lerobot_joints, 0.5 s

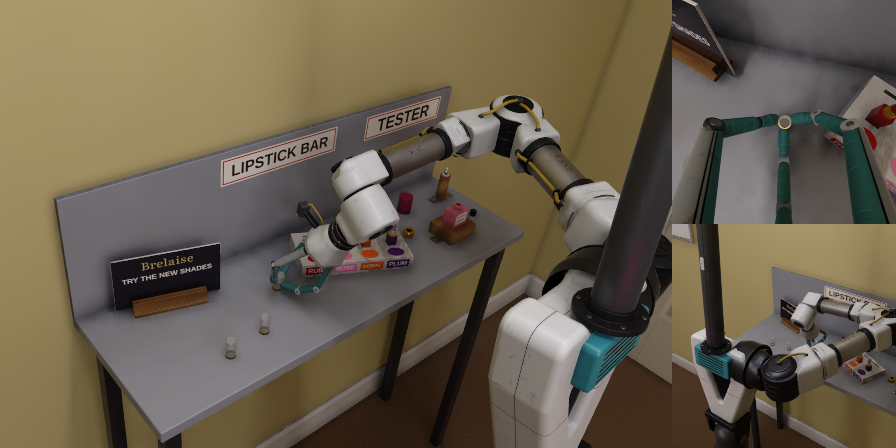R joints 104 31 -101 114 -122 70 17, 590 11 30, 57 14 -81, -18 -94 -29, 15, tips 0 -14 199, 14 9 199, -10 5 199. Torso joints 277. Base. Camera -152 680 858, 56 -61 -56, -68 -73 11
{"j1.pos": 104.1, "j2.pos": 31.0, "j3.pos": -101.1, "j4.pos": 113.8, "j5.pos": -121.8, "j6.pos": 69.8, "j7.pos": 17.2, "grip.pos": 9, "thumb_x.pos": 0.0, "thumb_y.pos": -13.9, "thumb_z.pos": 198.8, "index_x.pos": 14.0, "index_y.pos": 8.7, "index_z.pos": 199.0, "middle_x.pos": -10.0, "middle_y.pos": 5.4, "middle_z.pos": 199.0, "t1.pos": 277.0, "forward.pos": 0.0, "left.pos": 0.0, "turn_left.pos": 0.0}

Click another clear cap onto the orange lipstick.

{"j1.pos": 106.3, "j2.pos": 32.3, "j3.pos": -99.8, "j4.pos": 114.4, "j5.pos": -118.6, "j6.pos": 71.1, "j7.pos": 15.6, "grip.pos": 0, "thumb_x.pos": 0.0, "thumb_y.pos": -6.0, "thumb_z.pos": 196.5, "index_x.pos": 2.6, "index_y.pos": 1.1, "index_z.pos": 194.9, "middle_x.pos": -0.1, "middle_y.pos": 1.0, "middle_z.pos": 195.0, "t1.pos": 277.0, "forward.pos": -0.1, "left.pos": 0.0, "turn_left.pos": 0.0}
